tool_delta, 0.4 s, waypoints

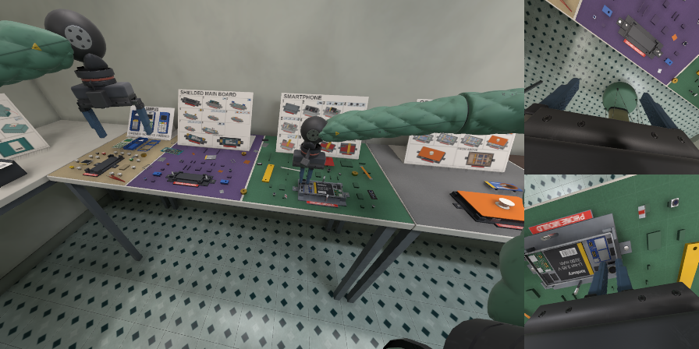R 169 443 535, 0 100 0, -98 0 18, 15. L -385 208 464, 0 100 0, 98 0 17, 110. Base. Camera 486, 0 62 79, 100 0 0

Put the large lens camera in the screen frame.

R500500506500500499497 L500500500500500500500 B500500500
